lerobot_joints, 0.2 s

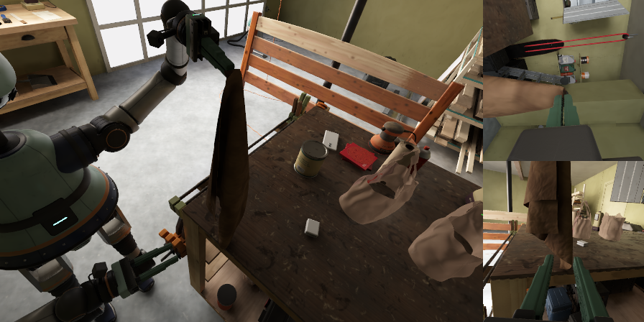R joints 50 24 -71 105 -114 9 -11, 435 150 1062, 28 96 0, 96 -28 1, 30. L joints 10 111 48 97 109 -57 105, 414 351 1517, 96 -26 -10, 10 -5 99, 2. Torso joints 372. Camera 699 22 1714, -39 59 -71, 76 64 12
{"right_j1.pos": 50.4, "right_j2.pos": 23.7, "right_j3.pos": -70.8, "right_j4.pos": 104.8, "right_j5.pos": -113.6, "right_j6.pos": 9.4, "right_j7.pos": -11.4, "right_grip.pos": 37, "left_j1.pos": 10.4, "left_j2.pos": 110.9, "left_j3.pos": 47.9, "left_j4.pos": 97.4, "left_j5.pos": 109.1, "left_j6.pos": -57.5, "left_j7.pos": 104.5, "left_grip.pos": 2, "t1.pos": 372.0}

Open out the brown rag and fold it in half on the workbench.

{"right_j1.pos": 46.3, "right_j2.pos": 23.2, "right_j3.pos": -67.6, "right_j4.pos": 107.2, "right_j5.pos": -117.8, "right_j6.pos": 12.2, "right_j7.pos": -10.3, "right_grip.pos": 37, "left_j1.pos": 7.3, "left_j2.pos": 115.9, "left_j3.pos": 49.7, "left_j4.pos": 90.5, "left_j5.pos": 115.3, "left_j6.pos": -63.0, "left_j7.pos": 87.7, "left_grip.pos": 0, "t1.pos": 372.0}
